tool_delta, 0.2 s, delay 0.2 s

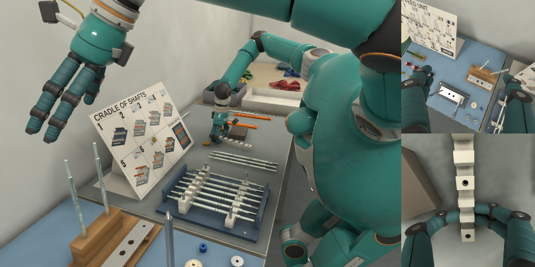R 93 554 1073, -1 100 1, -56 0 -83, 19, tips 0 -20 130, 12 16 131, -12 16 131. L -196 144 378, -51 86 -4, 1 5 100, 126, tips 0 75 146, 12 -74 146, -12 -74 146. Base. Camera 554, 0 43 90, 100 -1 0

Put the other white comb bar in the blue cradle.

R500500501500500500483t500519487i500484491m500484490 L500500500t500499500i500500500m500500500 B500500500
